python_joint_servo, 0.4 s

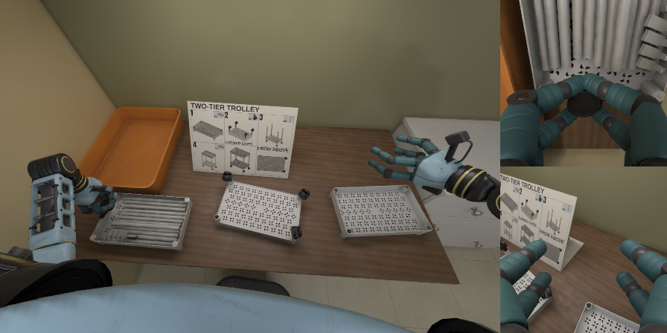R joints -21 38 27 129 79 -55 59, 471 -287 364, 75 52 -41, 57 -82 0, 69, tips 19 -43 131, 19 43 131, -19 43 131, -19 -43 131. L joints -6 27 34 88 26 -99 -27, 324 543 109, -1 0 -100, -100 -7 1, 0, tips 21 5 126, 19 -4 127, -19 -13 130, -19 16 130. Torso joints 801. Base. Head 8 56. Camera 122 10 749, 55 8 -83, 14 -99 0
right.servo_j([-0.368, 0.670, 0.469, 2.250, 1.377, -0.968, 1.034])
right.gripper.move(0.069)
right.move_thumb(0.019, -0.043, 0.131)
right.move_index(0.019, 0.043, 0.131)
right.move_middle(-0.019, 0.043, 0.131)
right.move_ring(-0.019, -0.043, 0.131)
left.servo_j([-0.098, 0.472, 0.595, 1.539, 0.448, -1.719, -0.471])
left.gripper.move(0.000)
left.move_thumb(0.021, 0.005, 0.126)
left.move_index(0.019, -0.004, 0.127)
left.move_middle(-0.019, -0.013, 0.130)
left.move_ring(-0.019, 0.016, 0.130)
torso.move(0.801)
base.move(0.000, 0.000, 0.000)
head.move(0.140, 0.977)

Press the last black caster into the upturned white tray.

left.servo_j([-0.133, 0.394, 0.528, 1.798, 0.282, -1.768, -0.225])
left.move_thumb(0.019, -0.013, 0.115)
left.move_index(0.019, 0.026, 0.102)
left.move_middle(-0.019, 0.026, 0.100)
left.move_ring(-0.019, -0.026, 0.100)
